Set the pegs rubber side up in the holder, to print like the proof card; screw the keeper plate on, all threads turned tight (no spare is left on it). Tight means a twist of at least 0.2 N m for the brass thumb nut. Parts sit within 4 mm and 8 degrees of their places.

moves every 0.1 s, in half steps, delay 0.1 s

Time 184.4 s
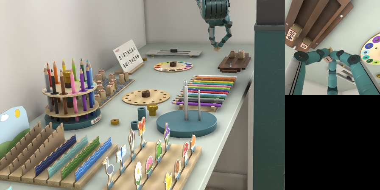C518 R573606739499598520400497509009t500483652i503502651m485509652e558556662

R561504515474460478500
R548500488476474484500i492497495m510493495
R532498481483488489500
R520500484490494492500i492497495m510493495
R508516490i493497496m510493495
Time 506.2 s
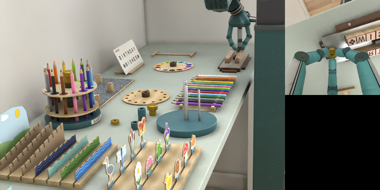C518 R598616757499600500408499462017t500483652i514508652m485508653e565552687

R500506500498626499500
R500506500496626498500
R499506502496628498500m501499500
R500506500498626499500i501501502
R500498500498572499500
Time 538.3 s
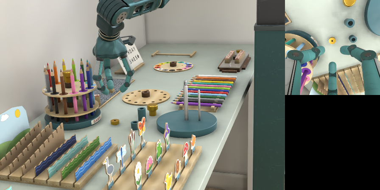C518 R473598578500600500531500405039t500472652i524514652m476514652e518528612

R500506500
R500516500e500518500
R500532500e502536501
R500548500e502548501
R500556500e500546500
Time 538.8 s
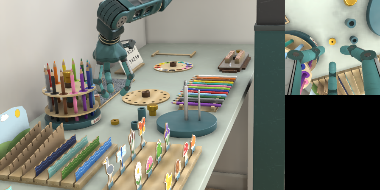C518 R473602578500600500531500405039t500472652i524514652m476514652e518531612

R500558500e498544499
R500550500e500544500
R500540500e502546501
R500526500e503546503
hold
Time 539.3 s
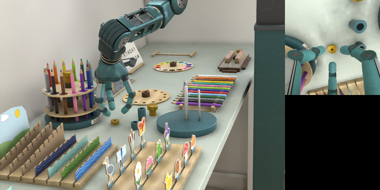C518 R473615578500600500531500405039t500472652i524514652m476514652e518543612

hold
hold
hold
hold
R500516500
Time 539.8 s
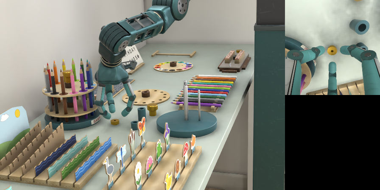C518 R473617578500600500531500405039t500472652i524514652m476514652e518546612

R498530499500502500500
R498532499
R498524499
hold
R500504500
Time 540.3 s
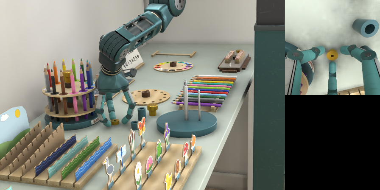C518 R472623578500600500530500405039t500472652i524514652m476514652e516543610

hold
hold
Rt500503500i498499500m501499500
Rt500505500i496498500m503498500
Rt500505500
Rt500505500i496498500m503498500
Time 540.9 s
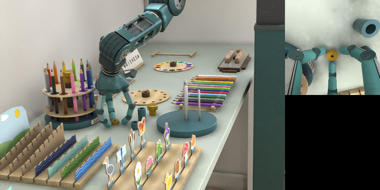C518 R472623578500600500530500405036t500475652i523513652m477513652e516542609

Rt500505500i496498500m503498500
Rt500505500i496498500m503498500
Rt500505500i496498500m503498500
Rt500505500i496498500m503498500
Rt500500499i499500500m504498500
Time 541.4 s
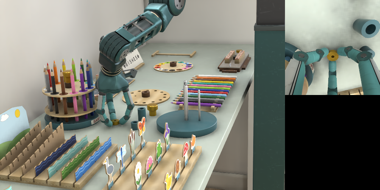C518 R472623578500600500530500405023t500482653i518510653m482511652e516542610

Rt500502499i497498499m502499499
Rt500506497i493496496m506497497
Rt500510496i489494494m509495495
Ri489493494m510494495
hold
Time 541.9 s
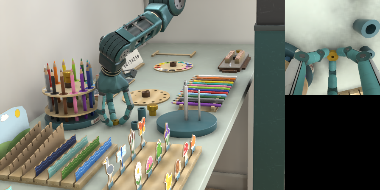C518 R472623578500600500530500405020t500483652i516509652m483510652e516542610

hold
R500496500
R500484500e503490503
R500468500e503474503
R500454500e505466504
R501450503e506468507
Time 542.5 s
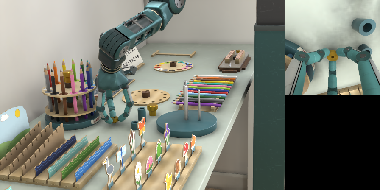C518 R472621578500600500530500405020t500483652i516509652m483510652e516540610

R501454503e503466503
R500460500e502462501
R500464500e500460500
R500462500e500460500
R500460500e500460500
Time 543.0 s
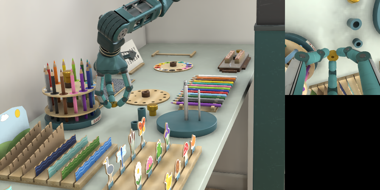C518 R472608578500600500530500405020t500483652i516509652m483510652e517531611

R500460500e500460500
R500462500e500460500
R500468500e499456497
R500482500e496460494
Re497476497
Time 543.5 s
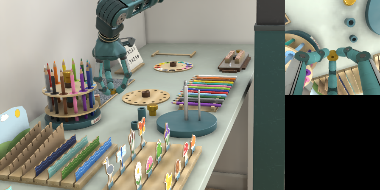C518 R472598578500600500530500405020t500483652i516509652m483510652e517520610

hold
hold
hold
R513496516500494500500
R527494533500488500500
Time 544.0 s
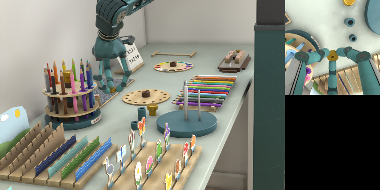C518 R472598578500600500530500405020t500483652i516509652m483510652e516517610

R544492551500484500500
R551488560500480500500
R538494576497486497500
R512500592491496490500i491494496m510494495
R516508598486500486500
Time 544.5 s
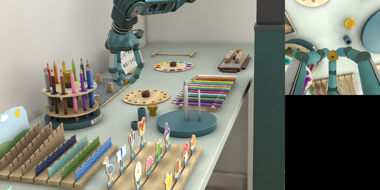C518 R482596591501600499543499410020t500483652i516509652m483510652e530537627

R549512596483496484500
R577510595480494485500
R588506595481494488500
R587504593484498487500
R583506593487502484500
